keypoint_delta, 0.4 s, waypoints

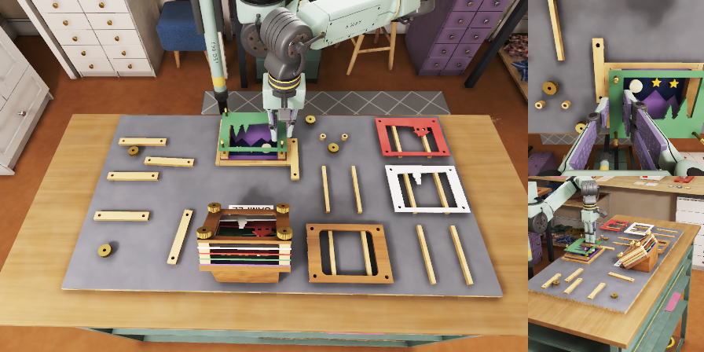R 32 575 486, 0 100 0, -100 0 2, 21. Base. Camera 1508, -2 85 53, 100 2 0

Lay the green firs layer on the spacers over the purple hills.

R500511500494499500506499500 B500500500
